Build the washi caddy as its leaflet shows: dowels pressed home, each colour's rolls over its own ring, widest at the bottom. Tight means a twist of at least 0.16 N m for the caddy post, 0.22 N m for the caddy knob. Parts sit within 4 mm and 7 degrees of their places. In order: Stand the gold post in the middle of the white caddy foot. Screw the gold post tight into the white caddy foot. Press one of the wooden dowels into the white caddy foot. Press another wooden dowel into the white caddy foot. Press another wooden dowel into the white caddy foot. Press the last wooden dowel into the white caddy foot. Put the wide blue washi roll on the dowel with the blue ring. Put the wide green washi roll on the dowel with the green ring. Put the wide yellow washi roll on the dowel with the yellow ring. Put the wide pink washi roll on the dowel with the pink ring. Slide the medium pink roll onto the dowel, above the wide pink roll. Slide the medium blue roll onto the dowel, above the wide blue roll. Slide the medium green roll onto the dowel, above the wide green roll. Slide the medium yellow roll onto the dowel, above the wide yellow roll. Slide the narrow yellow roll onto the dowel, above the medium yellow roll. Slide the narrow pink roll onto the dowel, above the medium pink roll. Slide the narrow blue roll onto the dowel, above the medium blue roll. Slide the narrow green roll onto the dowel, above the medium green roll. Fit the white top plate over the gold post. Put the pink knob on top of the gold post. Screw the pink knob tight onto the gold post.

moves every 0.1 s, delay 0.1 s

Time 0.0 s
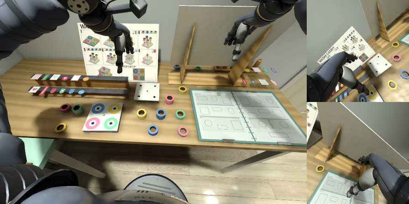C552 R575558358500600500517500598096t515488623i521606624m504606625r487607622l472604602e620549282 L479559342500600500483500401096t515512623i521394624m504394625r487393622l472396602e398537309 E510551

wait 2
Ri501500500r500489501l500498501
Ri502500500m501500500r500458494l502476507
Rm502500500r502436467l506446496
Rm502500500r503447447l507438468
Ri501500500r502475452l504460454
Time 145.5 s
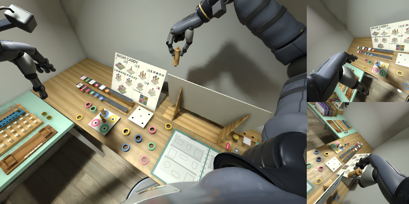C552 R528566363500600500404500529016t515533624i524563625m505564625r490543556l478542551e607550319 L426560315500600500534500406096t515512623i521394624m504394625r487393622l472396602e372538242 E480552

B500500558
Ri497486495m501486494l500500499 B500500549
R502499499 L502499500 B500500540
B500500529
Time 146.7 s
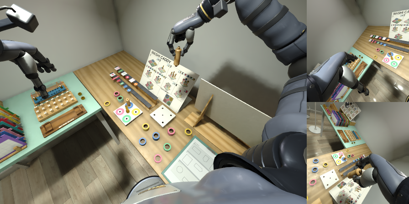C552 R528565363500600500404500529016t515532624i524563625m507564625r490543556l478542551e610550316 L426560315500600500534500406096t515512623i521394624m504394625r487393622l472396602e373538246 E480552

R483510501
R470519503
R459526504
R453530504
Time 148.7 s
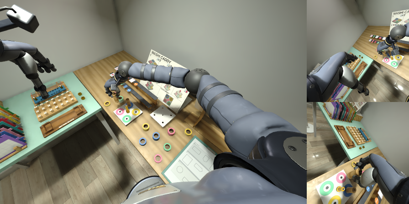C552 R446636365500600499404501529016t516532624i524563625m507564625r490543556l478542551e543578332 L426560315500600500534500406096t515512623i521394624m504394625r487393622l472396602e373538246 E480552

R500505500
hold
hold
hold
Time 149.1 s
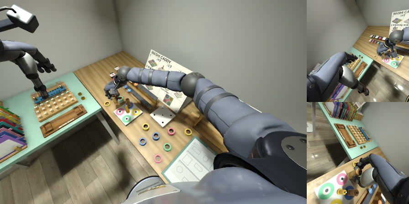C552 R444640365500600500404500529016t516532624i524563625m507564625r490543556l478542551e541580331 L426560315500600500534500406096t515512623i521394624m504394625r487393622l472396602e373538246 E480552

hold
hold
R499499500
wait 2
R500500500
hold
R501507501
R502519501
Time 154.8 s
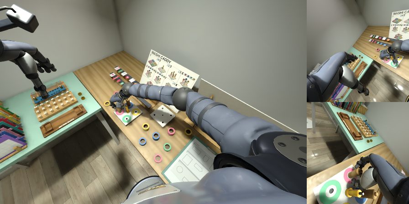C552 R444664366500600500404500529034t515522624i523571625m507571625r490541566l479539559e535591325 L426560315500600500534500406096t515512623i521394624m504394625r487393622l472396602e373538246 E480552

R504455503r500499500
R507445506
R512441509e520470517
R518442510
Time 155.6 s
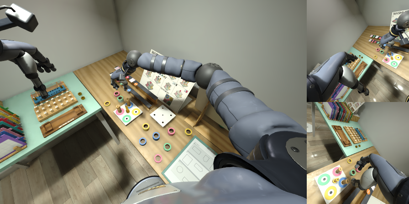C552 R459621371500600500404499529034t515522624i523571625m507571625r490540566l479539559e554573335 L426560315500600500534500406096t515512623i521394624m504394625r487393622l472396602e373538246 E480552

R546458498e543479499
R547460497e543478496
R549461496
R550462495
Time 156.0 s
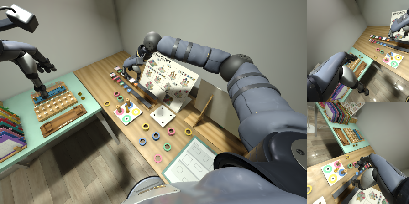C552 R479603370500600501404499529034t515522624i523571625m507571625r490540566l479539559e573564334 L426560315500600500534500406096t515512623i521394624m504394625r487393622l472396602e373538246 E480552

R550464494
R550464494
R551465493
R551465493
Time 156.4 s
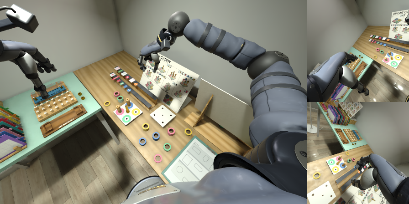C552 R504585367499600500404499529034t515522624i523571625m507571625r490540566l479539559e595557326 L426560315500600500534500406096t515512623i521394624m504394625r487393622l472396602e373538246 E480552

R550468493
R546470494e528487481
R535478495
R523485497
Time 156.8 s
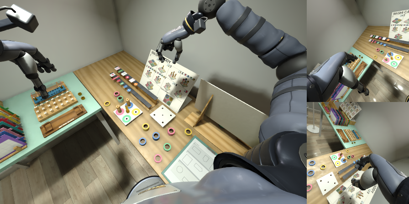C552 R521574365499600500404499529034t515522624i523571625m507571625r490540566l479539559e606553319 L426560315500600500534500406096t515512623i521394624m504394625r487393622l472396602e373538246 E480552

R515491498
R511493499
R506496499
hold
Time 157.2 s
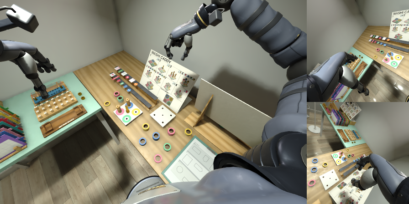C552 R528570364500600500404500529034t515522624i523571625m507571625r490540566l479539559e610551315 L426560315500600500534500406096t515512623i521394624m504394625r487393622l472396602e373538246 E480552

hold
hold
hold
B500500494
B500500484
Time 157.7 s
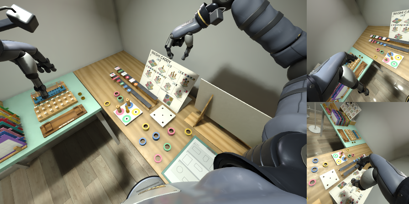C552 R528570364500600500404500529034t515522624i523571625m507571625r490540566l479539559e611551315 L426560315500600500534500406096t515512623i521394624m504394625r487393622l472396602e373538247 E480552

B500500472
B500500461
R503500500 L503500501 B500500451
B500500442
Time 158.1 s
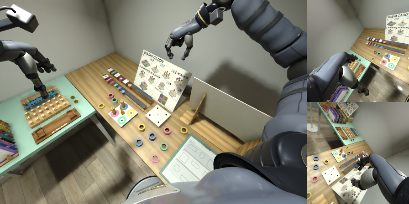C552 R528570364500600500404500529034t515522624i523571625m507571625r490540566l479539559e611551316 L426560315500600500534500406096t515512623i521394624m504394625r487393622l472396602e373538246 E480552

R502500500 B500500435
L501499500 B500500430
B500500426
B500500423
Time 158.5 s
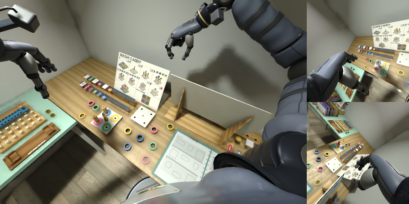C552 R528570364500600500404500529034t515522624i523571625m507571625r490540566l479539559e613551312 L427560316500600500534500406096t515512623i521394624m504394625r487393622l472396602e374538251 E480552

B500500423
B500500424
B500500427
B500500431
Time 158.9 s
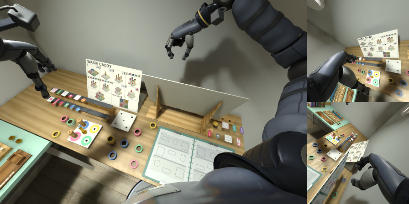C552 R528570364500600500404500529034t515522624i523571625m507571625r490540566l479539559e610551315 L427560316500600500534500406096t515512623i521394624m504394625r487393622l472396602e373538247 E480552

B500500438
L499500499 B500500445
B500500455
B500500465
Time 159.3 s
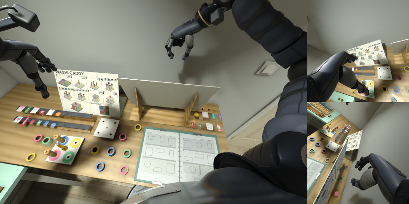C552 R528570364500600500404500529034t515522624i523571625m507571625r490540566l479539559e612552314 L427560316500600500534500406096t515512623i521394624m504394625r487393622l472396602e373538248 E480552

R498500499 B500500476
L498500499 B500500487
R497499500
L498500499
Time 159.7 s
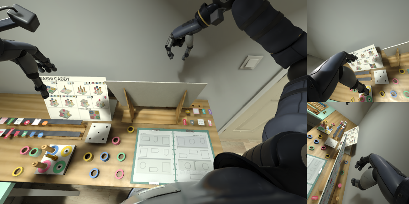C552 R528570364500600500404500529034t515522624i523571625m507571625r490540566l479539559e610552315 L426560315500600500534500406096t515512623i521394624m504394625r487393622l472396602e373538246 E480552

hold
hold
hold
R506511503500498500500t500502500i500498500m500498500
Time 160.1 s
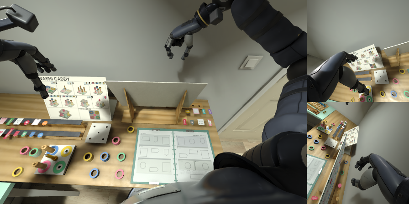C552 R528570364500600500404500529034t515522624i523571625m507571625r490540566l479539559e610551316 L426560315500600500534500406096t515512623i521394624m504394625r487393622l472396602e373538246 E480552

R512523506500495500500t500507499r500500499
R520536510500493500500t499502500r500501500
R526545514500493500500t500508499i500497500m499497500r500500499
R529551515500493500500t500498501i500500501m500500501r500500501
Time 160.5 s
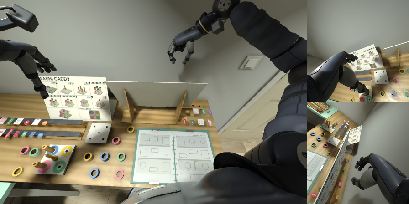C552 R534581367500600500402500521028t515526624i523569625m507569625r490540566l479539559e614556312 L426560315500600500534500406096t515512623i521394624m504394625r487393622l472396602e373538246 E480552

R529552515500493500500
R528552513500494500500i500501500
R527552512501495500500e504509494
R526553512501497500500r500500499
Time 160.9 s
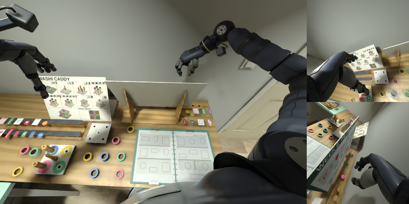C552 R545602373500600499401500513029t515525625i523569626m507569625r490540567l479539559e615561310 L426560315500600500534500406096t515512623i521394624m504394625r487393622l472396602e373538246 E480552

R525554511500498500500
R524555510500498500500
R523555509
R521555508
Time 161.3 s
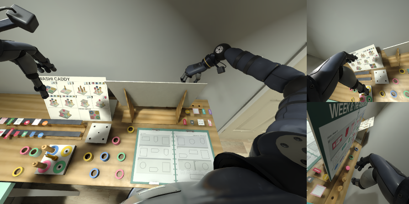C552 R557629378499600499400499508030t515525625i523569625m507569625r490540566l479539559e614569310 L426560315500600500534500406096t515512623i521394624m504394625r487393622l472396602e373538246 E480552

R518553506e489518506
R513543504
R507530502
R503516501
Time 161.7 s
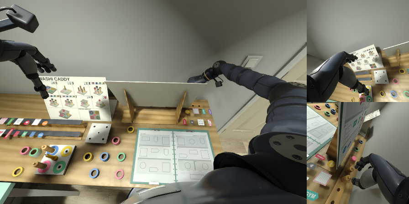C552 R564648380499600499400499508030t515525625i523569625m507569625r490540566l479539559e610575311 L426560315500600500534500406096t515512623i521394624m504394625r487393622l472396602e373538246 E480552

hold
hold
hold
hold
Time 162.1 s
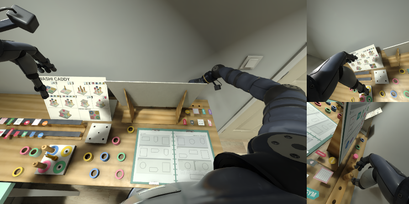C552 R565652381500600500400500509030t515525625i523569625m507569625r490540566l479539559e609577312 L426560315500600500534500406096t515512623i521394624m504394625r487393622l472396602e373538246 E480552

hold
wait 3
R501508500
R501517500
R500521500
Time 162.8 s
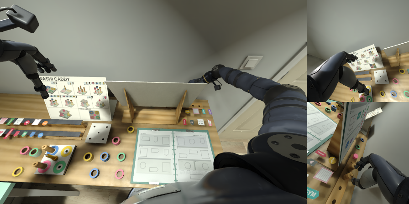C552 R565654381500600500400500508030t515525625i523569625m507569625r490540566l479539559e608578312 L426560315500600500534500406096t515512623i521394624m504394625r487393622l472396602e373538246 E480552

R500521501
R500519500
R500516500
R500509500
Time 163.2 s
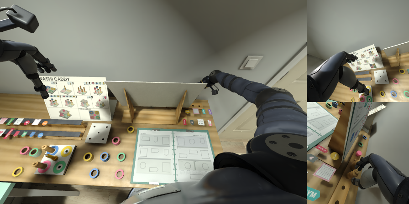C552 R565663381500600500400500508030t515525625i523569625m507569625r490540566l479539559e604583313 L426560315500600500534500406096t515512623i521394624m504394625r487393622l472396602e373538246 E480552

hold
hold
hold
Rt500506500i500497500m500495500
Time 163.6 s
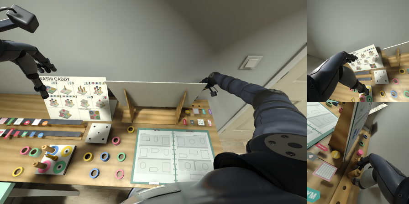C552 R565665381500600500400500508030t515525625i523569625m507569625r490540566l479539559e604583313 L426560315500600500534500406096t515512623i521394624m504394625r487393622l472396602e373538246 E480552

Ri500496500
Rt500506499i500496500m500494499
Rt500506499i500496500m500494499
Rt500501500i500496500m500499500
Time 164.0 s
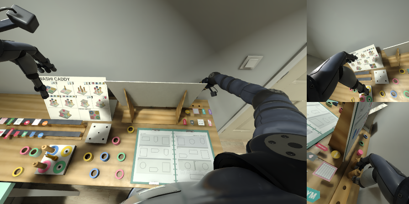C552 R565665381500600500400500508021t515529625i523566625m507565625r490540566l479539559e604583313 L426560315500600500534500406096t515512623i521394624m504394625r487393622l472396602e373538246 E480552

Rt500501500i501500500
Rt501511497i499496499m499495498r500500499l500500499
Rt502521493i499493497m499491496r500500497l500500497
Ri498492497
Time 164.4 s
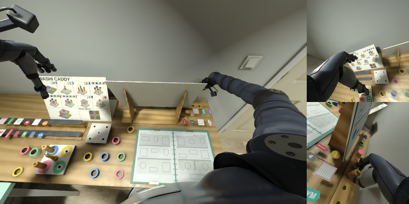C552 R565665381500600500400500509019t516530625i524565625m506564626r490540565l479539559e604583313 L426560315500600500534500406096t515512623i521394624m504394625r487393622l472396602e373538246 E480552

Rt501519494i499490497m500490496r500500497
Rt501518494r500500497l501501498
Rl501501498
Rr500500497l501501498
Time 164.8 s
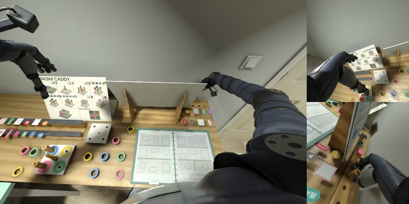C552 R565665381500600500400500509017t516532624i524564625m506563625r490540562l479540556e604583313 L426560315500600500534500406096t515512623i521394624m504394625r487393622l472396602e373538246 E480552

R500498500r500500497l500500498
R500487500
R499474499r500501497l500500498
R496459498
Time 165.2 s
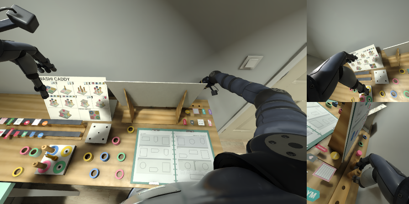C552 R565661381500600500400500509017t516531624i524564625m506563625r490540559l479540553e605582313 L426560315500600500534500406096t515512623i521394624m504394625r487393622l472396602e373538246 E480552

R493449497
R488444495t501519493m499489496r499501499l500501499
R483444493500500500500t501518494m499490496e514475494
R481445492r499502499
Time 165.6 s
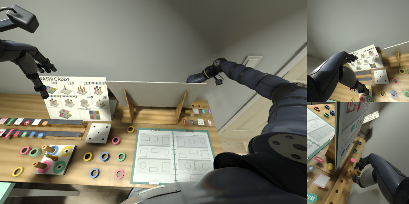C552 R560636379500600501400500509017t516532624i524564625m506563625r490541557l478541551e613570309 L426560315500600500534500406096t515512623i521394624m504394625r487393622l472396602e373538246 E480552

R480446492t501519493i498490497m500490496
R478447491500501500500t501518494i498491497
R477447490
R477447488499501500500
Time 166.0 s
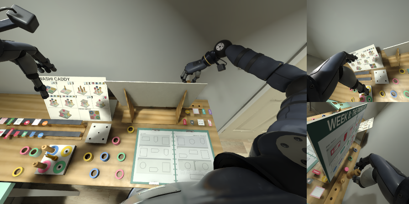C552 R552615375500600501400500509017t516532624i524564625m506563625r490542556l478541551e616565308 L426560315500600500534500406096t515512623i521394624m504394625r487393622l472396602e373538246 E480552

R476448488499502500500
R475449487500504500500e497485506
R474449486500505500500
R475449486500506501500
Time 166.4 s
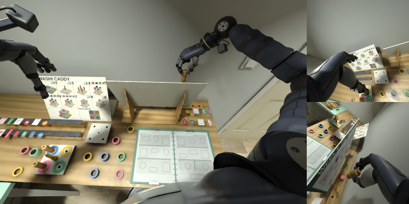C552 R541592370501600501401501514017t516531624i524564625m506563625r490542556l478541551e615559310 L426560315500600500534500406096t515512623i521394624m504394625r487393622l472396602e373538246 E480552

R475450487499508501500
R477455488499508500500
R481462490500507500500
R487474493500505500500
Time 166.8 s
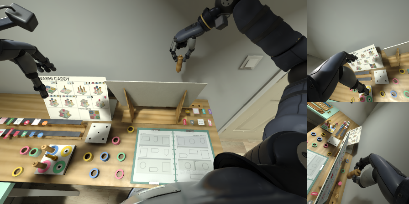C552 R530569364500600500403500526017t516531624i524564625m506563625r490542556l478541551e611553315 L426560315500600500534500406096t515512623i521394624m504394625r487393622l472396602e373538246 E480552

R493485496500503500500
R497493498
hold
hold
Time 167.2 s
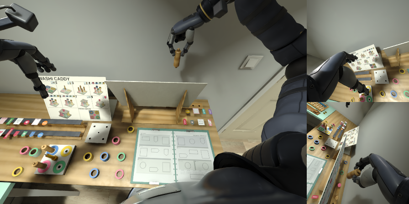C552 R528565363500600500404500529017t516531624i524564625m506563625r490542556l478541551e609551316 L426560315500600500534500406096t515512623i521394624m504394625r487393622l472396602e373538246 E480552

hold
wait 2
B500500503
B500500511
B500500525
